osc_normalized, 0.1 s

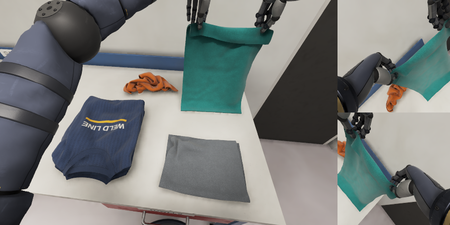R 718 -253 1171, 10 2 -99, 92 38 10, 1, tips 15 42 123, 22 59 125, 4 58 125, -13 54 122, -28 55 109. L 721 -43 1173, 11 -1 -99, -97 23 -11, 2, tips 17 -43 123, 21 -60 126, 4 -59 125, -12 -54 122, -28 -56 109. Base. Head 6 49. Camera 128 8 1378, 66 7 -75, 10 -100 0

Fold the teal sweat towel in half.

[0.009, 0.000, 0.097, 0.003, -0.019, 0.000, 1.00, 0.000, 0.000, 0.000, 0.000, 0.000, 0.000, 0.000, 0.000, 0.000, 0.000, 0.000, 0.000, 0.000, 0.000, 0.000, 0.008, -0.001, 0.094, 0.003, -0.015, 0.000, 1.00, 0.000, 0.000, 0.000, 0.000, 0.000, 0.000, 0.000, 0.000, 0.000, 0.000, 0.000, 0.000, 0.000, 0.000, 0.000, 0.000, 0.000, 0.000, 0.000, 0.000]
